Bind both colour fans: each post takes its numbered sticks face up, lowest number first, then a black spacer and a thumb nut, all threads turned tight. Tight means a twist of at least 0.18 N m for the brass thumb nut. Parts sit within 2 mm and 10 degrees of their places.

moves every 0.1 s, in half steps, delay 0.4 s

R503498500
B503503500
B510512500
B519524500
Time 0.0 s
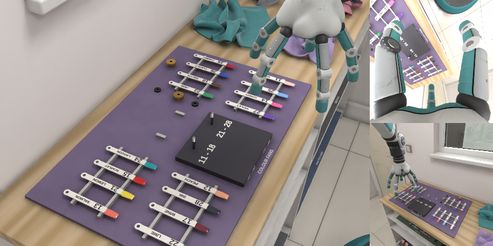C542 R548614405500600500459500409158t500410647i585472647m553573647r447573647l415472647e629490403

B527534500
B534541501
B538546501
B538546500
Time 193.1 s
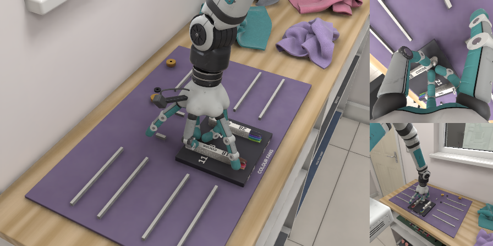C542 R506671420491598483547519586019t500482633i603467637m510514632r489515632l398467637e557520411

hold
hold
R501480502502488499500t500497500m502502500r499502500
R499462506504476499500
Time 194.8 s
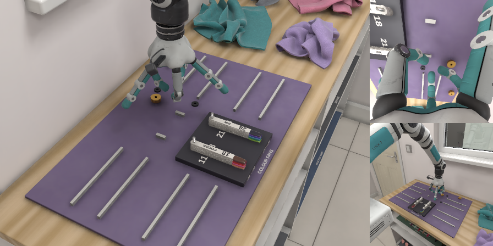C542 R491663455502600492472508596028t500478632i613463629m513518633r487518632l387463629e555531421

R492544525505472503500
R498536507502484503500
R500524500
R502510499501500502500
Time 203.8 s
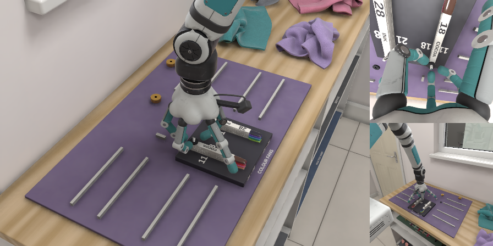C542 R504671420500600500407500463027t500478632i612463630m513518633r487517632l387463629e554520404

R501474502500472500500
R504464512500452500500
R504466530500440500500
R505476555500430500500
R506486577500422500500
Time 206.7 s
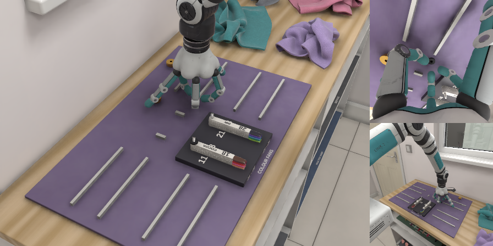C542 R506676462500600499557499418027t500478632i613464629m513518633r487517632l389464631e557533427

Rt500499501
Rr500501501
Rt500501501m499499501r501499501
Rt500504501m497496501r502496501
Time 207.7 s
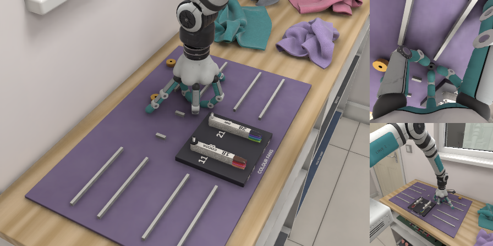C542 R506680462500600499557499418022t500482633i613464629m511516633r489515633l389464631e556536428

Rt500501500m500499500r500499500
Rt500502498i499500501m499498498r501498498l499500499
Rt500503497i496501504m498497497r502497497l502501502
R502498499i494502505l504501503
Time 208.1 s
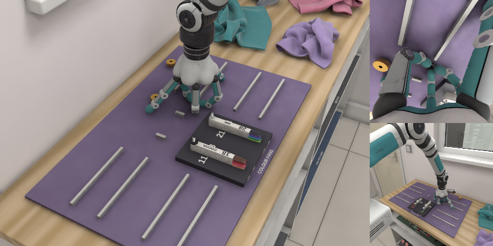C542 R506680462500600499557499418013t500487633i613464629m509512633r491512633l389464631e556536428

R502490499500502500500i494502505l505501504
R503478500500518500500i494502505
R503464500501538502500i494502505l506502505
R503450495500554500500i494502504l506502505
R506444488500566500500i494502504
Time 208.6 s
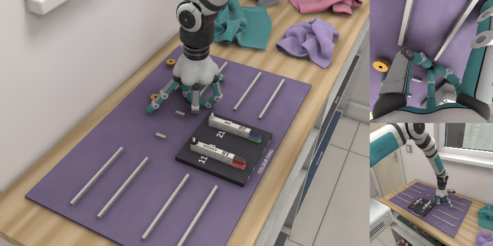C542 R506680462500600499557499418012t500487632i610464632m509512632r491512632l391465633e556536428

R511448478500574500500i494502504
R515456468500580500500i493502504
R519470457499584498500
R524482447499588498500i494502503
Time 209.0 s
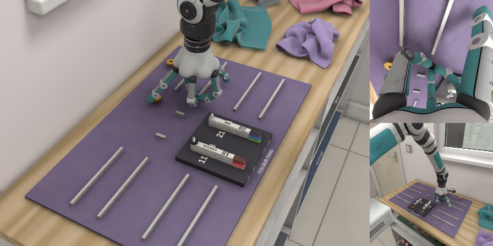C542 R506673462500600499536500407012t500487632i603467638m509512632r491512632l397466638e558530426

R525492444499588498500i494502503
R522496447500584500500
R519500457500578500500
R517500463500570500500
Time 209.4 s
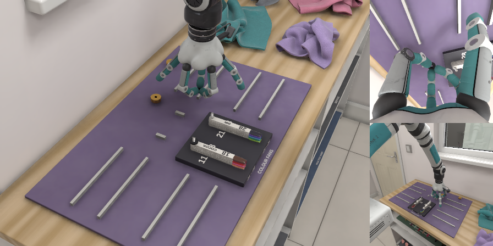C542 R509664456499600500479500402012t500487632i595469642m509512632r491512632l400467640e562521421

R513500474500560500500
R511502481498548501500
R507506489497528500500
R502506496
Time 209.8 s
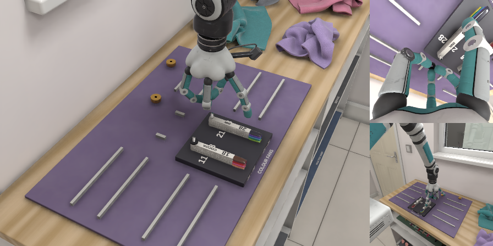C542 R514664444500600500422500438012t500487632i589471645m509512632r491512632l400467640e563516415

R502504499
hold
hold
hold
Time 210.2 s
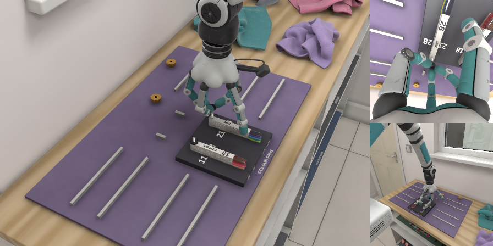C542 R515664440500600500407500462012t500487632i589471645m509512632r491512632l400467640e563515414

R501504502
R502510503
R504512502
R503508500
R502506499
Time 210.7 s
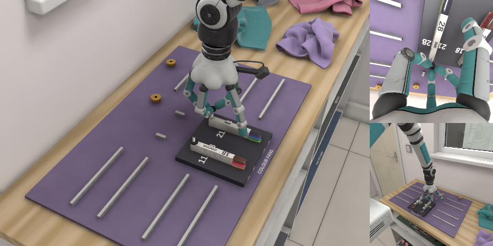C542 R515665440500600500407500463012t500487632i589471645m509512632r491512632l400467640e562516414

R502506499
R503504500
hold
hold
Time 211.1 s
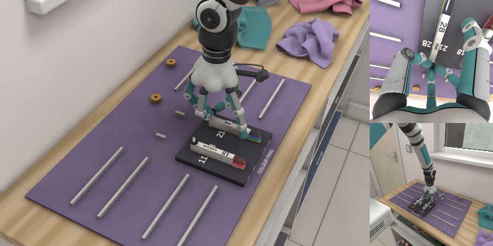C542 R515667440500600500407500463012t500487632i589471645m509512632r491512632l400467640e561517415

hold
R502504499
R502510499
R501510502
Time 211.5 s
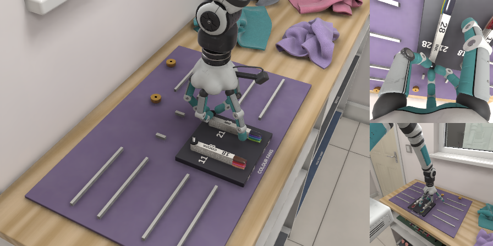C542 R515668440500600500407500462012t500487632i589471645m509512632r491512632l400467640e561518415

R501506502
hold
hold
R503500500t500504497m497498498
hold
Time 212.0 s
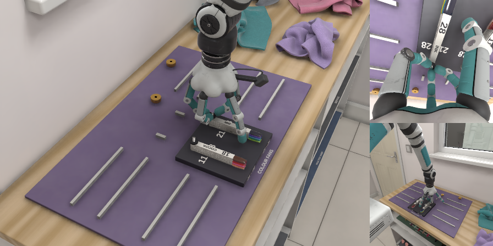C542 R515670440500600500407500462012t500487632i589471645m509512632r491512632l400467640e560519416

hold
hold
Rt500502499m498499499r501499499
Rt500500501m500499500r500499500
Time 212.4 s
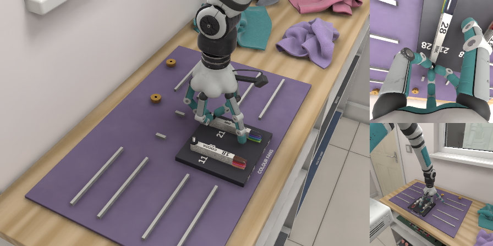C542 R515671440500600500407500462012t500487632i589471645m509512632r491512632l400467640e560520416

Rt500499500m500501500r500501500
Rm501501500r499501500
Rt500498500m501502500r499502500
Rt500494500i511496494m503504500r497504500l494498495
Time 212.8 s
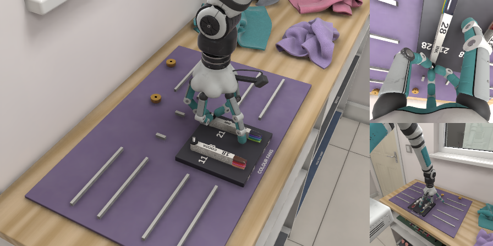C542 R515671440500600500407500462012t500487632i589471645m509512632r491512632l400467640e560520416

Rt500492500i516495491m504505500r496505500l491497493
Ri517494489l493498495
Ri512496491
Ri509497493l496499496
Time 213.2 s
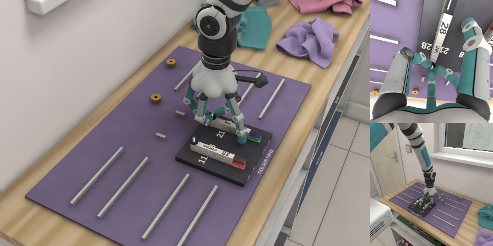C542 R515671440500600500407500462014t500486632i589471645m509513632r491513632l400467640e560520416

Rl494498495
Ri503499497
Ri501500499
Ri503499497
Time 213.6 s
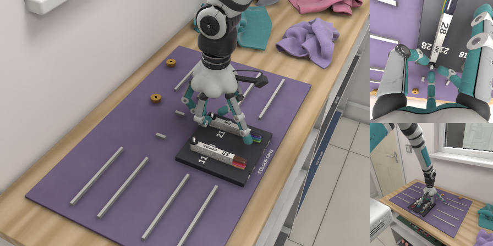C542 R515671440500600500407500462027t500479632i606465635m513517632r487518632l393465635e560520416

Rl499500499
R503490500
R503474500
R502462499
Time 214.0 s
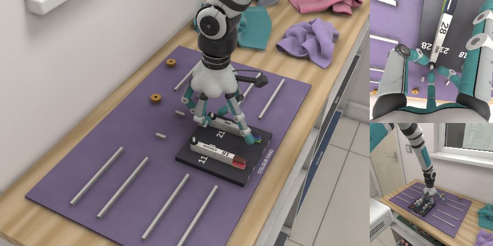C542 R515671440500600500407500462028t500478632i610464632m513518632r487518632l388464630e560520416

R500456500
R501466502
R503482500
hold
